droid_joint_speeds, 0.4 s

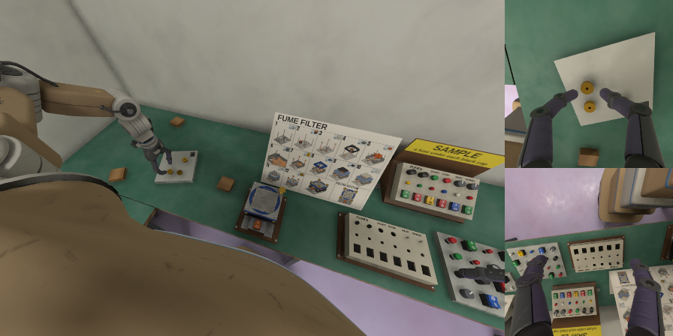R joints 145 60 -130 136 -79 25 69, 271 -363 313, 0 0 -100, 0 100 0, 126, tips 0 -74 146, 0 74 147. L joints 86 77 -122 87 -53 1 -61, 276 560 61, 0 0 -100, 95 31 0, 33, tips 0 25 146, 0 -25 147. Torso joints 595. Base. Head 28 55. Camera 79 35 654, 50 27 -82, 47 -88 0

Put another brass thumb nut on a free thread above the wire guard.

[0.00, 0.00, 0.00, 0.00, 0.00, 0.00, 0.00, 0.00, 0.000, 0.000, 0.000, 0.000, 0.000, 0.000, 0.00, 0.00, 0.00, 0.02, 0.00, -0.01, 0.02, 0.73, 0.000, 0.000, 0.000, 0.000, 0.000, 0.000, 0.000, 0.000, 0.000, 0.000, 0.00, 0.00]
